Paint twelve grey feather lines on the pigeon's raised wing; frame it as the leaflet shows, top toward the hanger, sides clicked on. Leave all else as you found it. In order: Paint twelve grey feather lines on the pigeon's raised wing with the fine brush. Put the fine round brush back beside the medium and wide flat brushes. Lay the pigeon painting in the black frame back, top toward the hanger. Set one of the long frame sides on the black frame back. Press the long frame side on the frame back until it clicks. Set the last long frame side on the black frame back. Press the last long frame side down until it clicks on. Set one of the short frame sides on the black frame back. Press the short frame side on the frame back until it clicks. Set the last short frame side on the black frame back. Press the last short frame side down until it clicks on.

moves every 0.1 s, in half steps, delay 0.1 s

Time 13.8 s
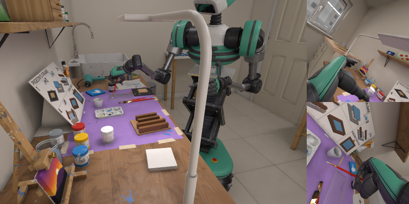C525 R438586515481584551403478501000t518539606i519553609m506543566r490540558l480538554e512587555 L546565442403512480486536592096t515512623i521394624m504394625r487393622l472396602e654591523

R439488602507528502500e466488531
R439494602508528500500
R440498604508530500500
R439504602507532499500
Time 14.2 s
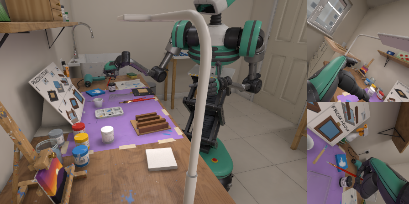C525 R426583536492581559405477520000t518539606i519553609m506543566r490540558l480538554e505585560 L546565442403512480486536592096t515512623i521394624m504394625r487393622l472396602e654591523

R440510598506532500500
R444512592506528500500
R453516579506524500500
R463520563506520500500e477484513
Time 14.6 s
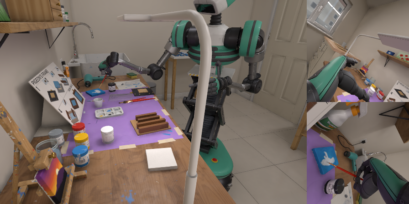C525 R414585556506578562411476539000t518539606i519553609m506543566r490540558l480538554e499581563 L546565442403512480486536592096t515512623i521394624m504394625r487393622l472396602e654591523

R472524547506516500500
R479524536503512500500
R488516519501508501500
R495506507
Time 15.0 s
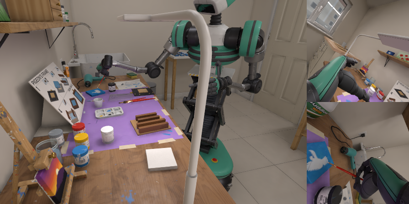C525 R409590566514576563416475548000t518539606i519553609m506543566r490540558l480538554e495578565 L546565442403512480486536592096t515512623i521394624m504394625r487393622l472396602e654591523

hold
hold
R502514496
R503526494
R502526496
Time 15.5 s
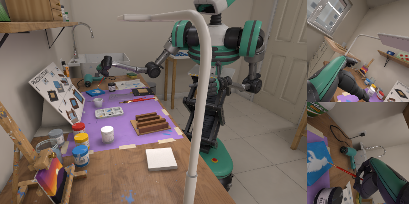C525 R409591566513576563417474549000t518539606i519553609m506543566r490540558l480538554e495578565 L546565442403512480486536592096t515512623i521394624m504394625r487393622l472396602e654591523

R501516499
R504512504
R508512506
hold
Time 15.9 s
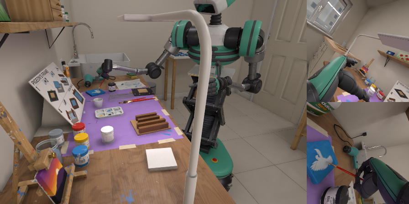C525 R409595565513576563416474549000t518539606i519553609m506543566r490540558l480538554e496579564 L546565442403512480486536592096t515512623i521394624m504394625r487393622l472396602e654591523

R501502501
hold
R500500500
R501500501
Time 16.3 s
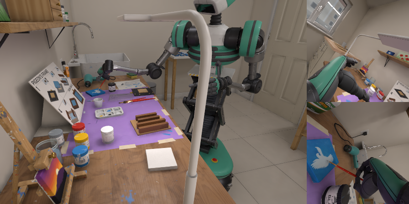C525 R410596566513576563417474549000t518539606i519553609m506543566r490540558l480538554e497580565 L546565442403512480486536592096t515512623i521394624m504394625r487393622l472396602e654591523

R508500506
R514498509
R512492508
R506486500
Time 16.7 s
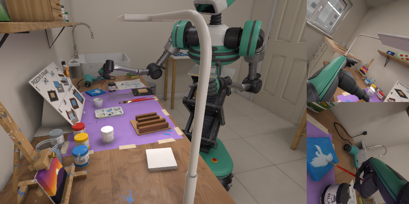C525 R411596567513576563416474549000t518539606i519553609m506543566r490540558l480538554e498581566 L546565442403512480486536592096t515512623i521394624m504394625r487393622l472396602e654591523

R493490490
R482498481
R489508488
R501510499
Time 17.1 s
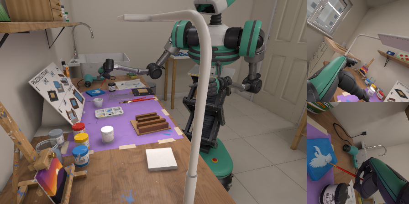C525 R410595565513576563417474549000t518539606i519553609m506543566r490540558l480538554e497580565 L546565442403512480486536592096t515512623i521394624m504394625r487393622l472396602e654591523

R514508509
R518502514
R514492509
R506486500
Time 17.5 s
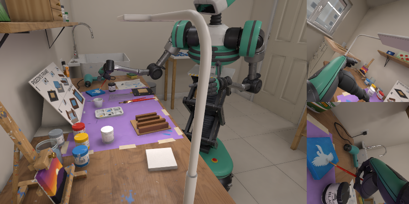C525 R412596566513576563416474549000t518539606i519553609m506543566r490540558l480538554e499581566 L546565442403512480486536592096t515512623i521394624m504394625r487393622l472396602e654591523

R491490490e486490497
R481498482
R489506488
R503512500
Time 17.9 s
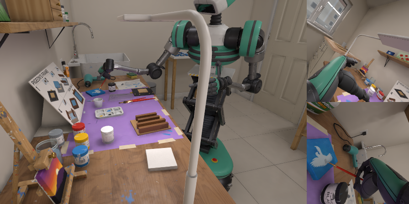C525 R411595565513576563417474549000t518539606i519553609m506543566r490540558l480538554e497580565 L546565442403512480486536592096t515512623i521394624m504394625r487393622l472396602e654591523

R514510509
R519502512
R515492508
R506486500
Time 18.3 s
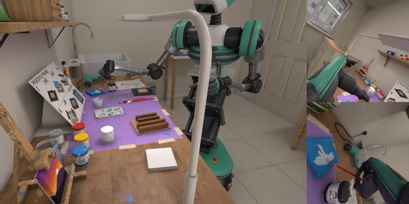C525 R413596566513576563417474549000t518539606i519553609m506543566r490540558l480538554e499581566 L546565442403512480486536592096t515512623i521394624m504394625r487393622l472396602e654591523

R489488488
R480498481
R486508488
R500512500
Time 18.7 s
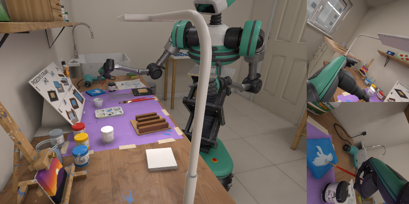C525 R412595564513576563417474549000t518539606i519553609m506543566r490540558l480538554e497580564 L546565442403512480486536592096t515512623i521394624m504394625r487393622l472396602e654591523

R514508509
R519502512
R515492508
R506486500
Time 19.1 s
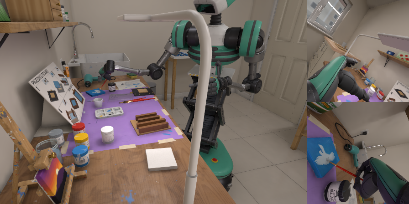C525 R413596565513576563417474549000t518539606i519553609m506543566r490540558l480538554e499581566 L546565442403512480486536592096t515512623i521394624m504394625r487393622l472396602e654591523

R489488488
R477498481
R485508487
R500512500
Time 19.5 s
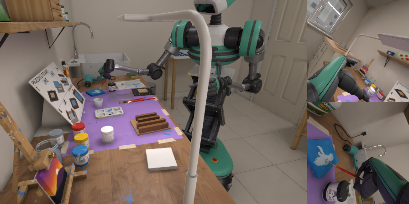C525 R412595563513576563417474549000t518539606i519553609m506543566r490540558l480538554e497580564 L546565442403512480486536592096t515512623i521394624m504394625r487393622l472396602e654591523

R514508509
R519502512
R515492508
R506486500
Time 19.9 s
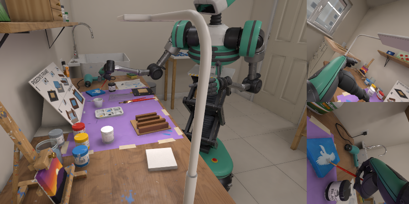C525 R413596564513576563417474549000t518539606i519553609m506543566r490540558l480538554e499582565 L546565442403512480486536592096t515512623i521394624m504394625r487393622l472396602e654591523

R489488488e485490495
R478498482
R485508489
R501512499
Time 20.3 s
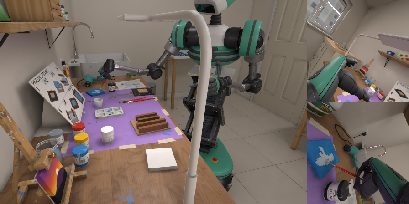C525 R412595563513576563417474549000t518539606i519553609m506543566r490540558l480538554e497580564 L546565442403512480486536592096t515512623i521394624m504394625r487393622l472396602e654591523

R515508508
R519500509
R515490508
R507478502
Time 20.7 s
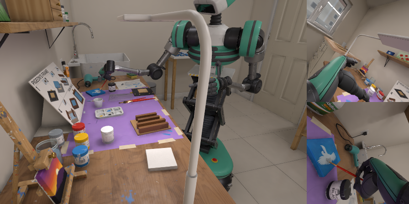C525 R414596563513576563416474548000t518539606i519553609m506543566r490540558l480538554e499581565 L546565442403512480486536592096t515512623i521394624m504394625r487393622l472396602e654591523

R501482499e500500492
R500492500e502500490
hold
hold
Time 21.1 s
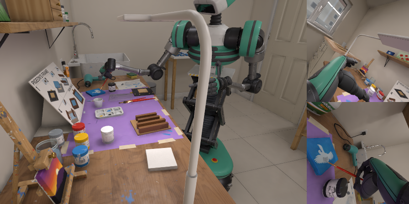C525 R415593563513576563416474549000t518539606i519553609m506543566r490540558l480538554e499582564 L546565442403512480486536592096t515512623i521394624m504394625r487393622l472396602e654591523

R511482479499492499500
R523464454497484500500
R539460427496474501500
R549470409493468501500
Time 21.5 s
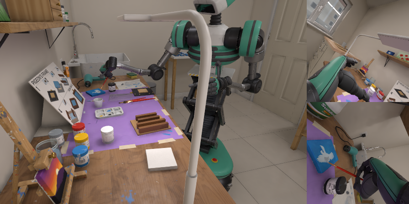C525 R417590559510577563414475544000t518539606i519553609m506543566r490540558l480538554e500582564 L546565442403512480486536592096t515512623i521394624m504394625r487393622l472396602e654591523

R554482396492466500500
R556488389492466500500e528514480
R557494388493464498500
R557502388493464498500
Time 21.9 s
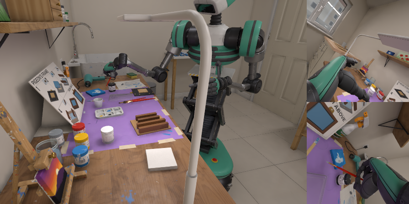C525 R427586539495580559406476524000t518539606i519553609m506543566r490540558l480538554e507586560 L546565442403512480486536592096t515512623i521394624m504394625r487393622l472396602e654591523

R556508392493466498500
R553512398493468498500
R543518414493472498500
R534524434493476498500
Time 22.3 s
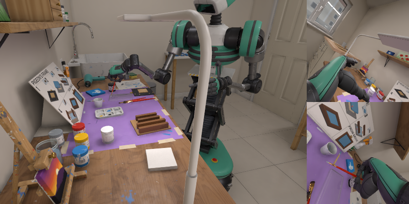C525 R438587516482583553402478501000t518539606i519553609m506543566r490540558l480538554e513588555 L546565442403512480486536592096t515512623i521394624m504394625r487393622l472396602e654591523

R525530453494482500500
R519530464496486498500
R511520479
R505508493499496499500
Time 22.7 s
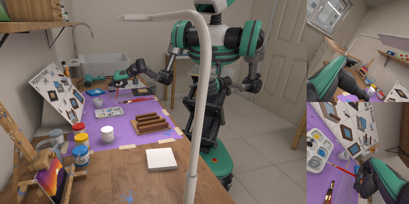C525 R444593505475585547403478488000t518539606i519553609m506543566r490540558l480538554e517589554 L546565442403512480486536592096t515512623i521394624m504394625r487393622l472396602e654591523

hold
hold
hold
hold
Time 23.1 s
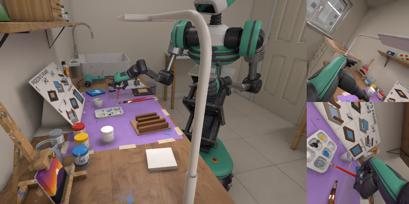C525 R445594504475585546403479486000t518539606i519553609m506543566r490540558l480538554e518589554 L546565442403512480486536592096t515512623i521394624m504394625r487393622l472396602e654591523

R499510499501502501500e490498509
R499520499e487498515
R500526500501502501500
R500522500
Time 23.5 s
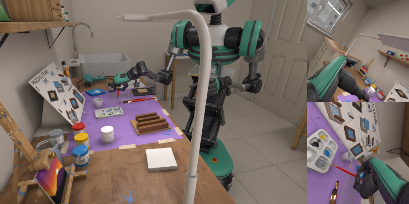C525 R444596504475585547403478487000t518539606i519553609m506543566r490540558l480538554e516589555 L546565442403512480486536592096t515512623i521394624m504394625r487393622l472396602e654591523

R501520499
R501518499
R500514500
R499508501
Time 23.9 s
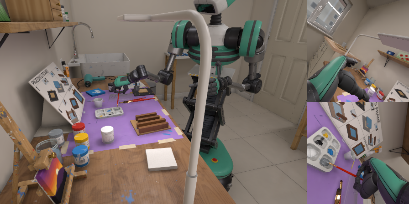C525 R444601503475584547403478487000t518539606i519553609m506543566r490540558l480538554e517590556 L546565442403512480486536592096t515512623i521394624m504394625r487393622l472396602e654591523

R500504503
hold
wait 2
R500500503
R500498506
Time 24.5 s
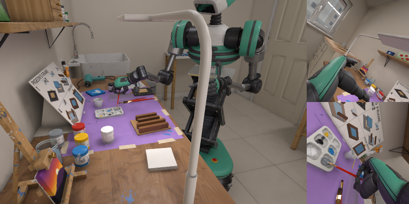C525 R444602504475585547403478487000t518539606i519553609m506543566r490540558l480538554e517590557 L546565442403512480486536592096t515512623i521394624m504394625r487393622l472396602e654591523

R500488506
R500476506500502500500
R494458514501508501500
R483446529504514502500
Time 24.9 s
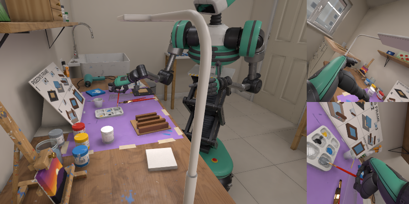C525 R444599505475585547403478488000t518539606i519553609m506543566r490540558l480538554e517590557 L546565442403512480486536592096t515512623i521394624m504394625r487393622l472396602e654591523

R465444556506524500500
R451450580507530502500
R440464598507534502500
R437480606507534502500
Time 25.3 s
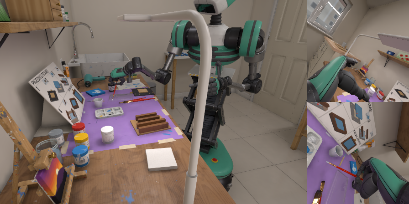C525 R438589515482583553403477502000t518539606i519553609m506543566r490540558l480538554e512587556 L546565442403512480486536592096t515512623i521394624m504394625r487393622l472396602e654591523

R436494608508534500500e477490510
R436500608508534500500e477490507
R437508606508534500500
R439512602508534500500
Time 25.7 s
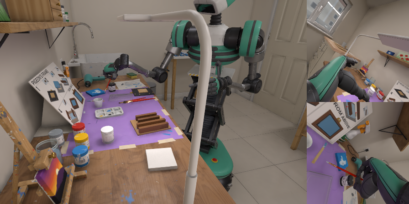C525 R425586538496580560406476524000t518539606i519553609m506543566r490540558l480538554e506585558 L546565442403512480486536592096t515512623i521394624m504394625r487393622l472396602e654591523

R448518585507530499500
R457520569506526500500
R468524554506520500500
R477526540503514500500
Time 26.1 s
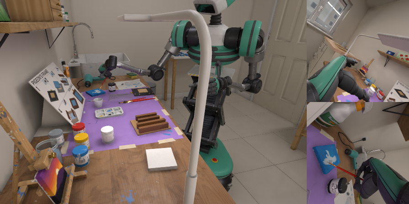C525 R415589556510577564413475543000t518539606i519553609m506543566r490540558l480538554e499581559 L546565442403512480486536592096t515512623i521394624m504394625r487393622l472396602e654591523

R488516522503506500500
R495506507501502501500
hold
hold
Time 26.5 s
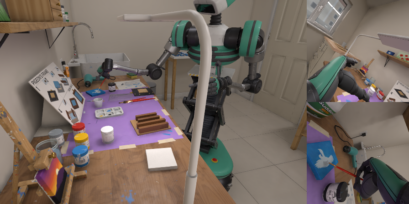C525 R411593562514575564417474549000t518539606i519553609m506543566r490540558l480538554e497580560 L546565442403512480486536592096t515512623i521394624m504394625r487393622l472396602e654591523

hold
hold
R500506497
R500512497
R503516500
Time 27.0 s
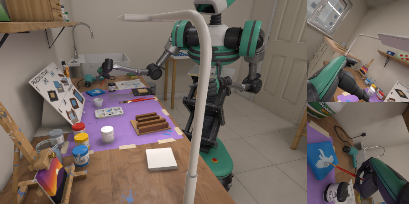C525 R411593561514575564417474549000t518539606i519553609m506543566r490540558l480538554e497580560 L546565442403512480486536592096t515512623i521394624m504394625r487393622l472396602e654591523

R507514505
R515508508
R519500509
R515492508
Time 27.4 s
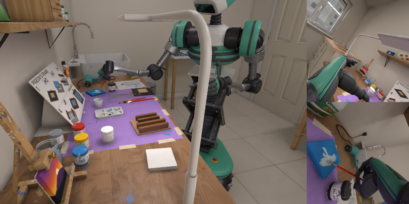C525 R413596562514575564417474549000t518539606i519553609m506543566r490540558l480538554e499581560 L546565442403512480486536592096t515512623i521394624m504394625r487393622l472396602e654591523

R506486500
R489490488
R477498481
R484508488
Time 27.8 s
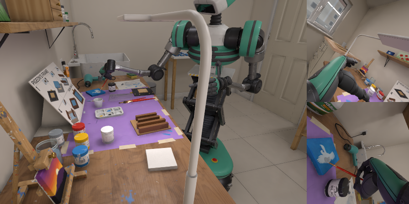C525 R414594562514575564417474549000t518539606i519553609m506543566r490540558l480538554e500582561 L546565442403512480486536592096t515512623i521394624m504394625r487393622l472396602e654591523

R500510500
R514508509e509508516
R521502511
R515492508
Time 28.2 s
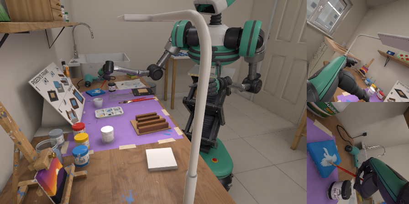C525 R413596561514575564417474549000t518539606i519553609m506543566r490540558l480538554e499581560 L546565442403512480486536592096t515512623i521394624m504394625r487393622l472396602e654591523

R506486500
R488490490
R478498482
R484506488
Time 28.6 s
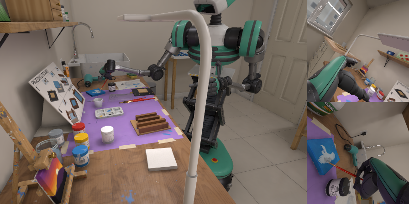C525 R414594561514575564417474549000t518539606i519553609m506543566r490540558l480538554e499581561 L546565442403512480486536592096t515512623i521394624m504394625r487393622l472396602e654591523

R500510500
R515510508
R521502511
R515492505
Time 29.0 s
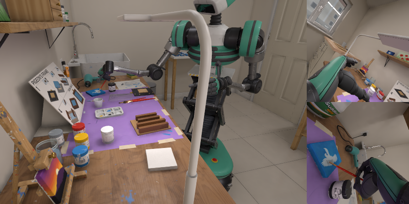C525 R413596560514575564417474549000t518539606i519553609m506543566r490540558l480538554e499581560 L546565442403512480486536592096t515512623i521394624m504394625r487393622l472396602e654591523

R504486499
R488490490
R478498485
R485508489
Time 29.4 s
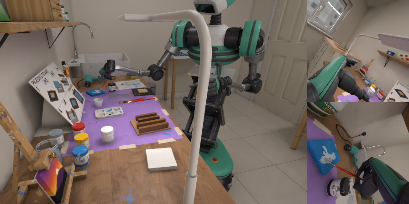C525 R414594560514575564417474549000t518539606i519553609m506543566r490540558l480538554e499581560 L546565442403512480486536592096t515512623i521394624m504394625r487393622l472396602e654591523

R500510500
R514508506
R519502509
R517492506
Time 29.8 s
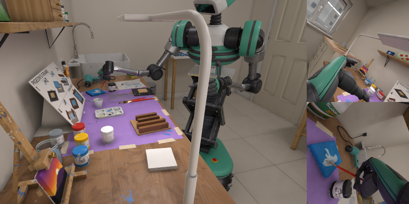C525 R413596559514575564417474549000t518539606i519553609m506543566r490540558l480538554e499581559 L546565442403512480486536592096t515512623i521394624m504394625r487393622l472396602e654591523

R506486500
R491490490
R478500485
R485508489
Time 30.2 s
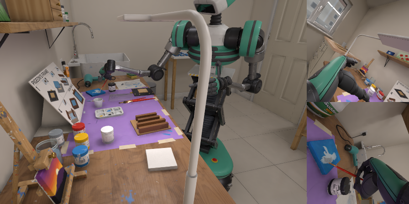C525 R415594559514575564417474549000t518539606i519553609m506543566r490540558l480538554e499581559 L546565442403512480486536592096t515512623i521394624m504394625r487393622l472396602e654591523

R500510500
R514508506
R518502508e511508517
R515492505
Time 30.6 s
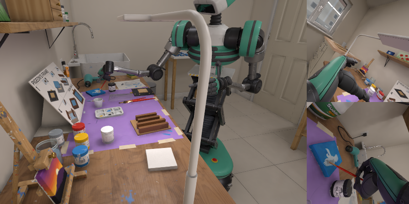C525 R414596558514575564417474549000t518539606i519553609m506543566r490540558l480538554e499581559 L546565442403512480486536592096t515512623i521394624m504394625r487393622l472396602e654591523

R506484500
R491490490
R481498485
R486508491
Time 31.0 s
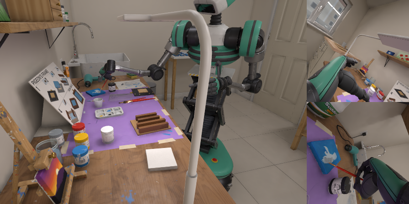C525 R415594558514575564417474549000t518539606i519553609m506543566r490540558l480538554e499581560 L546565442403512480486536592096t515512623i521394624m504394625r487393622l472396602e654591523

R501512501
R512508508
R515500508
R513488502
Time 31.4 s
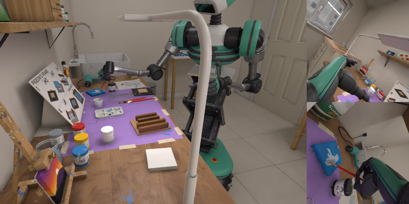C525 R414596558514575564417474549000t518539606i519553609m506543566r490540558l480538554e499581559 L546565442403512480486536592096t515512623i521394624m504394625r487393622l472396602e654591523

R507480499
R501482499
R500492500
hold
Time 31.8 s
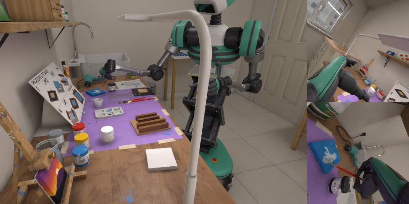C525 R416593558514575564417474549000t518539606i519553609m506543566r490540558l480538554e500581559 L546565442403512480486536592096t515512623i521394624m504394625r487393622l472396602e654591523

hold
R516480482490498501500e515508481
R536462465477496505500e528514466
R556458446464496508500e546520455
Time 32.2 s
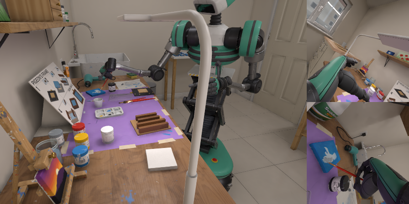C525 R418591555513578561416476549000t518539606i519553609m506543566r490540558l480538554e501582558 L546565442403512480486536592096t515512623i521394624m504394625r487393622l472396602e654591523

R571468435457496509500e556520454
R581480423454496509500e564520458
R586492416457494509500
R586508413463496507500
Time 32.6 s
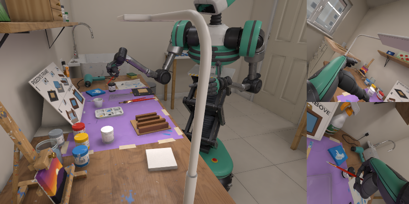C525 R433586541505594534416485552000t518539606i519553609m506543566r490540558l480538554e512586549 L546565442403512480486536592096t515512623i521394624m504394625r487393622l472396602e654591523

R579522420469496507500
R561540439473498506500e559518511
R541554459477498505500e541520541
R524564478479498503500e530518551
